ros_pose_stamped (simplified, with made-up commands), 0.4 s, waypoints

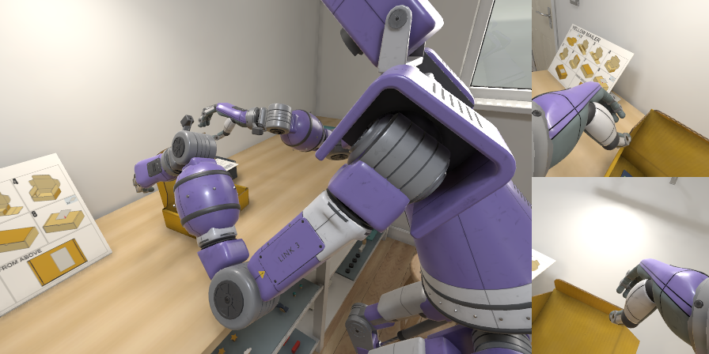R 599 -54 269, 75 19 -64, 65 -2 76, 35, tips 15 23 124, 21 73 125, 4 72 125, -13 72 122. L 621 137 198, 52 -55 -66, -70 -71 4, 29, tips 15 -25 124, 21 -69 126, 4 -69 125, -12 -70 122. Base. Camera 55 566 516, 44 -77 -45, -88 -48 -4
right_pose: {position: {x: 0.5987, y: -0.0542, z: 0.2692}, orientation: {x: 0.616, y: 0.662, z: 0.359, w: 0.231}}
right_gripper: {position: 0.0348}
right_thumb: {thumb_x: 0.0148, thumb_y: 0.0231, thumb_z: 0.1242}
right_index: {index_x: 0.0207, index_y: 0.0734, index_z: 0.1246}
right_middle: {middle_x: 0.0039, middle_y: 0.0725, middle_z: 0.1249}
right_ring: {ring_x: -0.0125, ring_y: 0.0716, ring_z: 0.1220}
left_pose: {position: {x: 0.6214, y: 0.1368, z: 0.1975}, orientation: {x: 0.845, y: -0.339, z: 0.375, w: 0.174}}
left_gripper: {position: 0.0294}
left_thumb: {thumb_x: 0.0147, thumb_y: -0.0247, thumb_z: 0.1243}
left_index: {index_x: 0.0211, index_y: -0.0691, index_z: 0.1255}
left_middle: {middle_x: 0.0044, middle_y: -0.0692, middle_z: 0.1251}
left_ring: {ring_x: -0.0124, ring_y: -0.0696, ring_z: 0.1219}
base: {forward: 0.0000, left: 0.0000, turn_left: 0.000}

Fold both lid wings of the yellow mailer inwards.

right_pose: {position: {x: 0.6329, y: -0.1382, z: 0.2952}, orientation: {x: 0.662, y: 0.677, z: 0.322, w: -0.013}}
right_gripper: {position: 0.0341}
right_thumb: {thumb_x: 0.0148, thumb_y: 0.0225, thumb_z: 0.1242}
right_index: {index_x: 0.0210, index_y: 0.0719, index_z: 0.1250}
right_middle: {middle_x: 0.0039, middle_y: 0.0719, middle_z: 0.1248}
right_ring: {ring_x: -0.0125, ring_y: 0.0720, ring_z: 0.1220}
left_pose: {position: {x: 0.6219, y: 0.1360, z: 0.1967}, orientation: {x: 0.845, y: -0.340, z: 0.373, w: 0.174}}
left_gripper: {position: 0.0291}
left_thumb: {thumb_x: 0.0148, thumb_y: -0.0247, thumb_z: 0.1243}
left_ring: {ring_x: -0.0124, ring_y: -0.0703, ring_z: 0.1218}
base: {forward: 0.0001, left: 0.0000, turn_left: 0.000}
